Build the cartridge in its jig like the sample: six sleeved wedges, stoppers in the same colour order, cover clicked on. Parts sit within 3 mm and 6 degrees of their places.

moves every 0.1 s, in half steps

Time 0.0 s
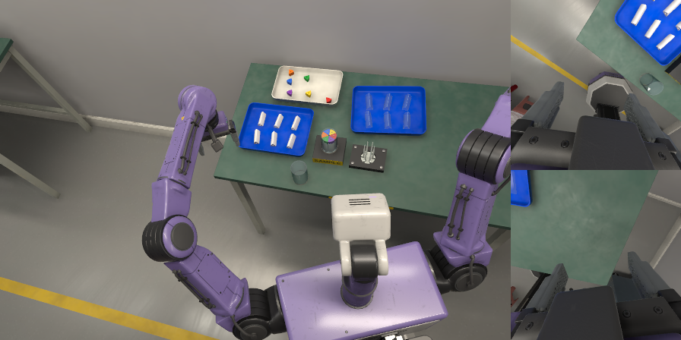C562 R634755411500600500598500520094e579696348 L429754401500600500598500520094e418702318

hold
R480502500
R448504502500498500500
R404506506
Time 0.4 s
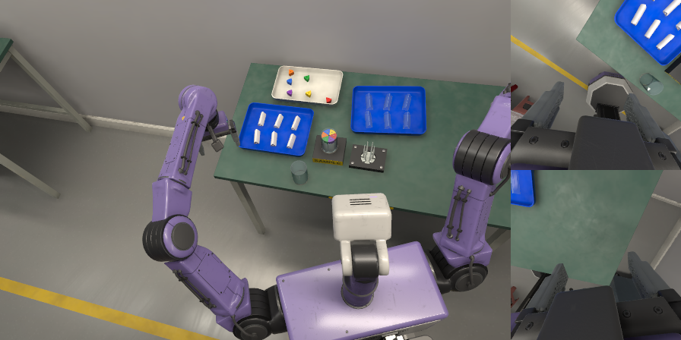C562 R629756411500600500598500520094e577696347 L429753401500600500598500520094e418702318

R365506509500496500500
R339508508500496500500e398492470
R328510507500494500500e394498468
R325512509e399504467
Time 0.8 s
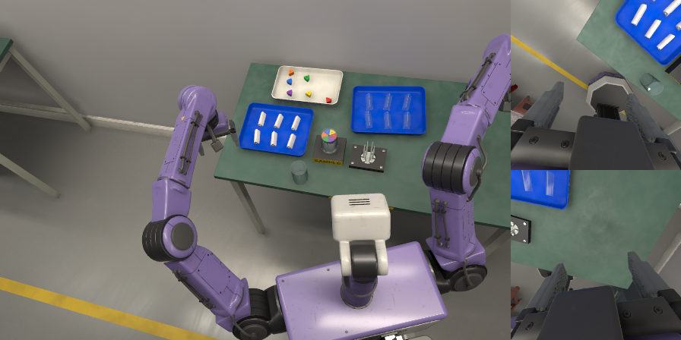C562 R603758413501600500597499523094e561694343 L429754401500600500598500520094e418702318

R325512509498494501500e415506465
R325514509e444500460
R325514509500494503500e478490459
R325512509e505484464
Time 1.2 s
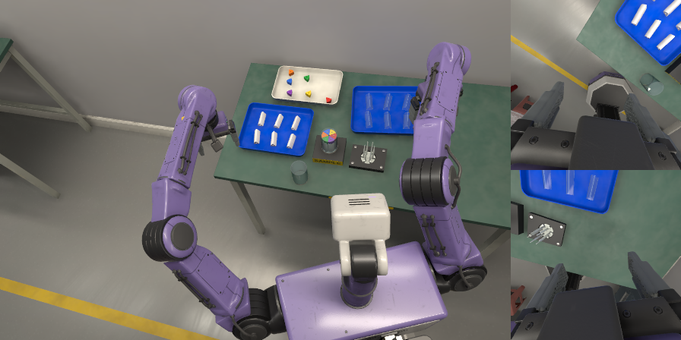C562 R573760415501600500597499526094e549694336 L429754401500600500598500520094e418702318

R325510509500494503500e518484478
R323510511e525490496
R322510509501494502500e525496513
R338508509e516504523
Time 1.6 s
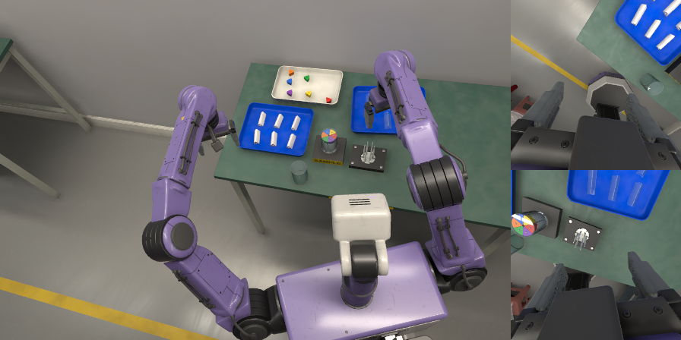C562 R544762417501600500596499528094e552692334 L429754401500600500598500520094e418702318

R362504508501496502500e508510529
R405502505e505510526
R448502502500498503500
R481500502
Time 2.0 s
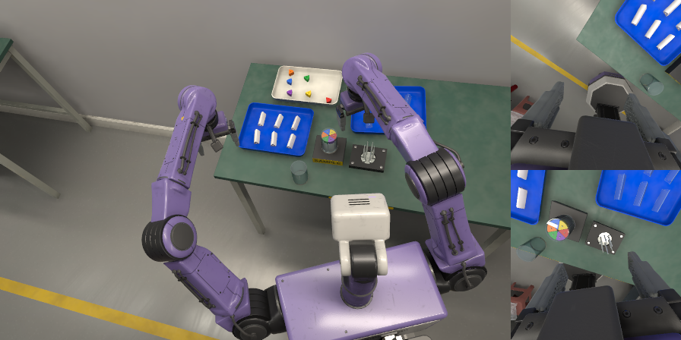C562 R529763417501600500595499530094e552694338 L429754401500600500598500520094e418702318

hold
hold
hold
B500500501
B500500509
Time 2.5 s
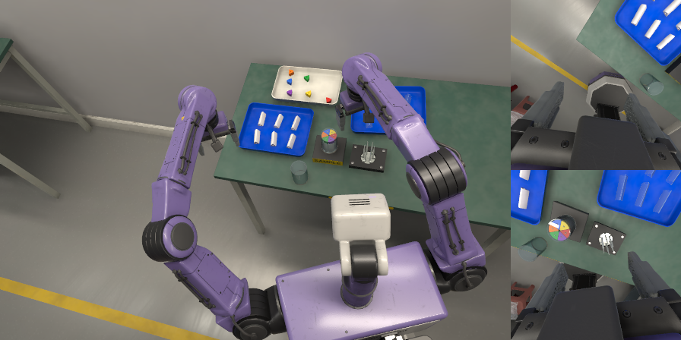C562 R528763417500600500595500530094e553694338 L429754401500600500598500520094e418702318

B500500522
R497500500 B500500538
L495500496 B500500550
R493498498 B500500561
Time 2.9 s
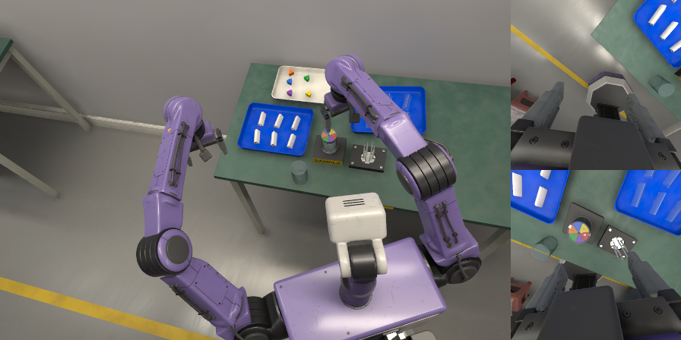C562 R515763418500600500592500539094e547694342 L417754392500600500596500529094e415702308

B500500568
B500500573
L499500498 B500500574
R500500500 L499500498 B500500572
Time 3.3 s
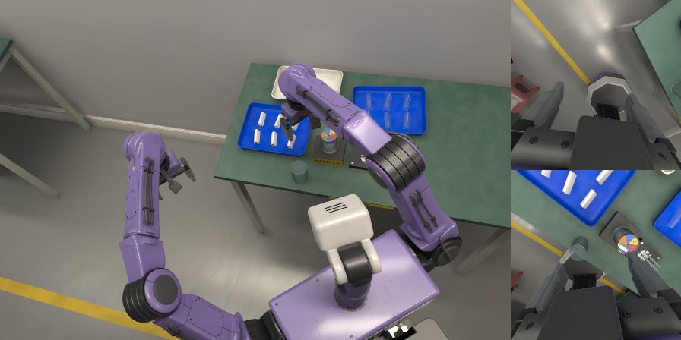C562 R485763415500600500582500558094e533694347 L396754368500600500587500549094e412702286

B500500567
B500500559
L503498500 B500500548
B500500534
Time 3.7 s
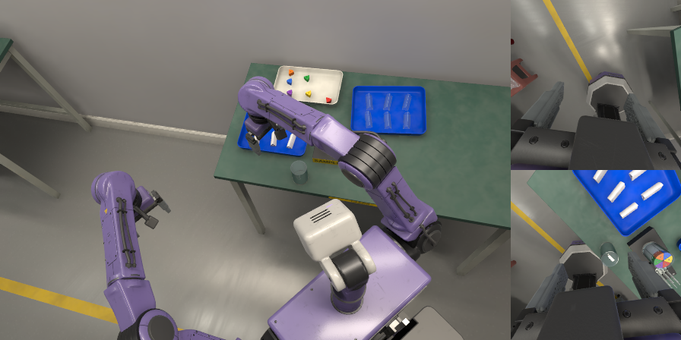C562 R464763408500600500571500570094e521694349 L383754348500600500578500562094e412702267

R504500502 L502498503 B500500520
L504500505 B502500507
R505500504 B509500500
B521500499
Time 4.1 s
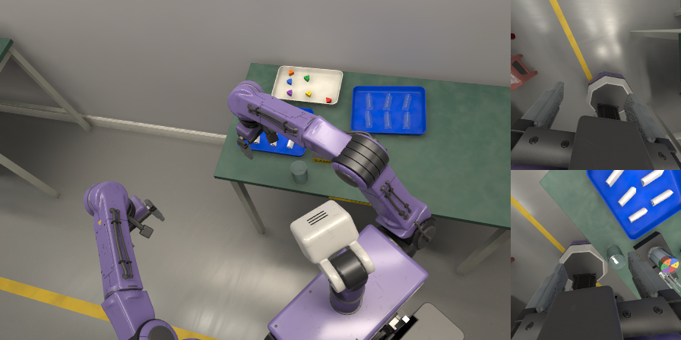C562 R457762406500600500567500574094e518694351 L380753342500600501575500566094e412702265

B534500499
B546500500
B554500500
B560500500
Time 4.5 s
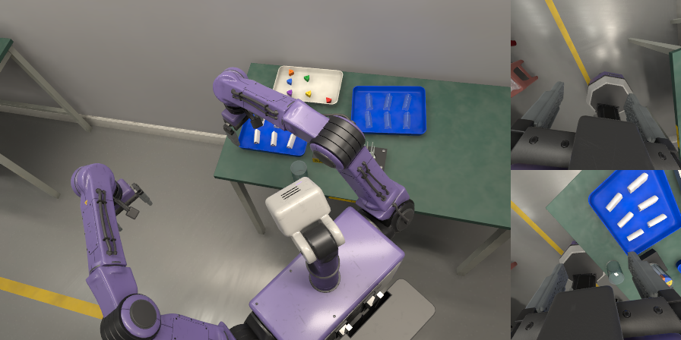C562 R447763418500600500568500574094e506694364 L370753353500600500575500566094e400702278

B564500500
B565500500
B563500500
B558500500
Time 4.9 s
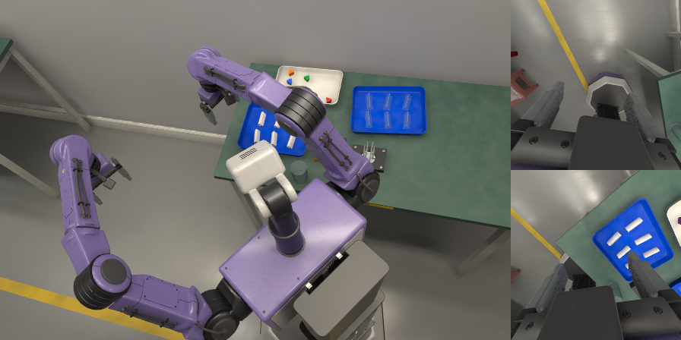C562 R427763441500600500568500574094e488694385 L349754377500600500575500566094e382702299

B552500500
B542500500
B531500500
B519500500
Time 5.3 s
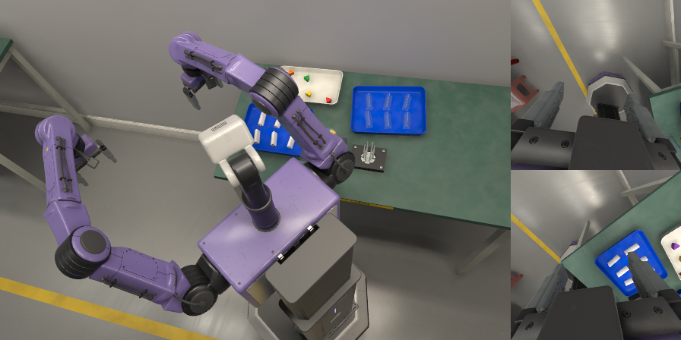C562 R414763455500600500568500574094e476694399 L336754391500600500575500566094e370702313

R504496495
B500500495
B499500486
B500500475
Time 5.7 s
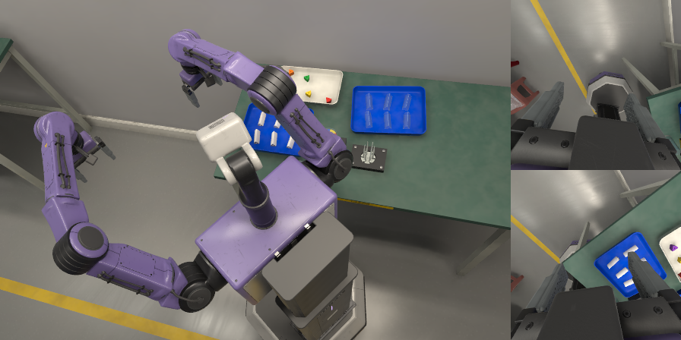C562 R416762456500600500569500573094e476694400 L337753393500600501576500565094e368702316

R501502504 L499502506 B500500466
L501502507 B500500458
B500500451
R504498499 B500500444
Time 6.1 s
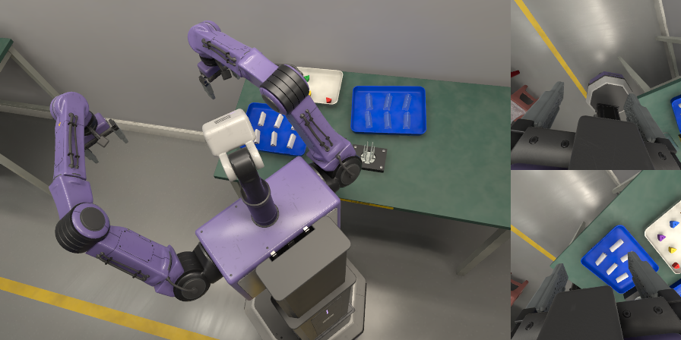C562 R431763463500600500577500564094e484694399 L345754410500600500583500556094e367702329

L503498500 B500500438
B500500432
B500500427
R503500500 B500500422
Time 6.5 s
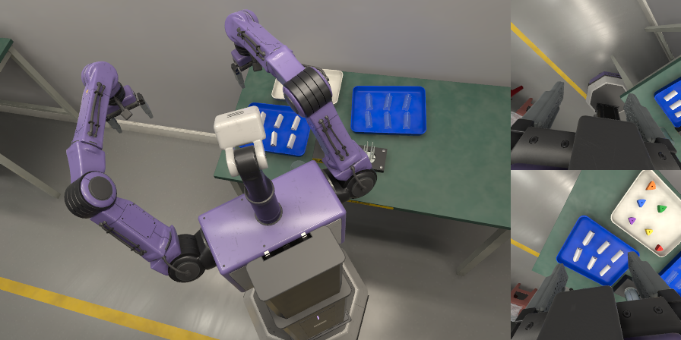C562 R454763467500600500587500550094e497694395 L360754430500600500591500541094e369702349

B500500420
B500500418
L501500502 B500500417
B500500416
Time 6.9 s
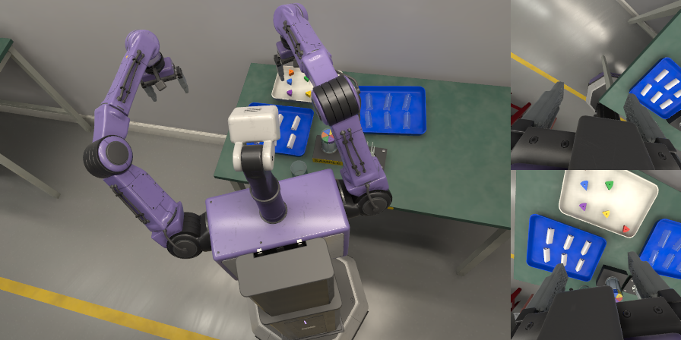C562 R491763467500600500597500525094e512694387 L391754456500600500599500515094e376702373

B500500417
B500500420
B500500423
B500500427
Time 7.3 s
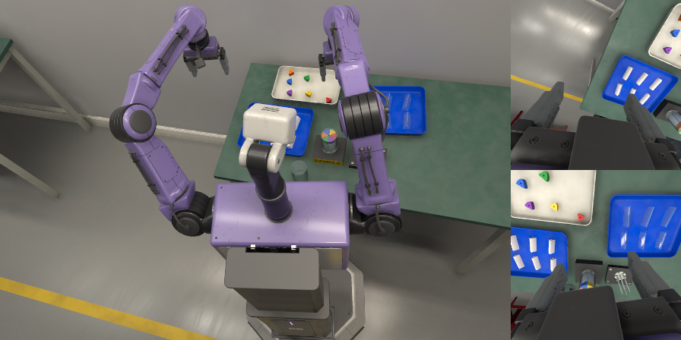C562 R520763459500600500600500504094e524694375 L419754470500600500600500494094e389702395

B500500432
L499500498 B500500438
B500500444
R497500500 B500500452
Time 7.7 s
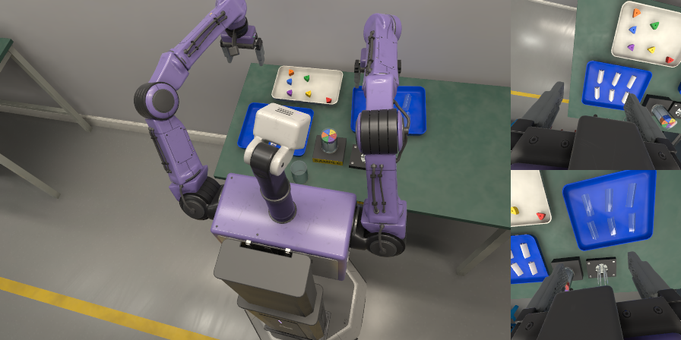C562 R546763446500600500598500482094e531694364 L450754478500600500596500472094e402702409

L497498500 B500500460
B500500468
L497500500 B500500477
R498498501 L497500500 B500500486
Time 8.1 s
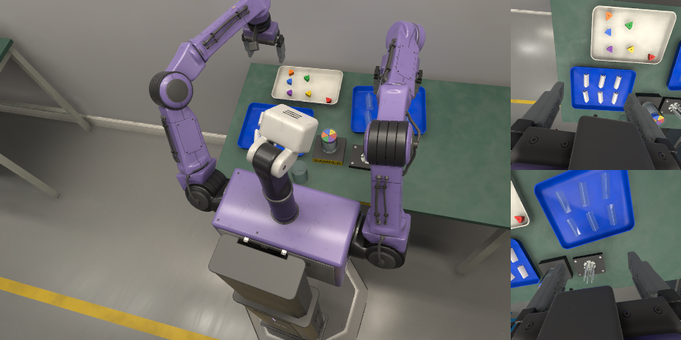C562 R557763438500600500596500472094e534694358 L465753479500600500593500463094e410702415

R497498502
L496500501
hold
hold
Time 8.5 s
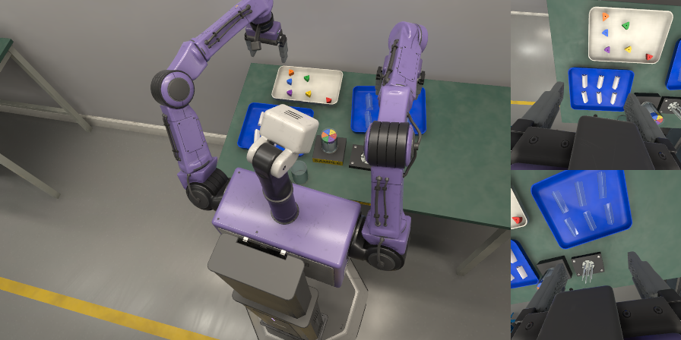C562 R558763437500600500596500472094e534694358 L466754479500600500592500462094e411702416

hold
R500504500500500500460
R493520508500496500460
R482544516500492500460e511510517
